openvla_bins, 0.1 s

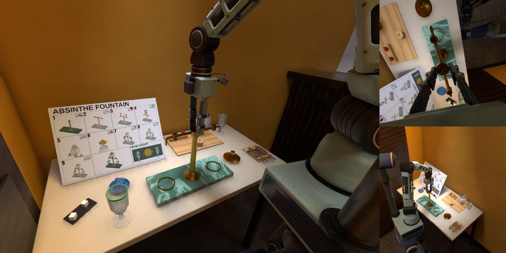R 22 1 618, -7 89 46, 50 43 -75, 37. Base. Camera 535, 6 -89 -46

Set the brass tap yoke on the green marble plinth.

129 128 128 128 128 128 0 128 128 128
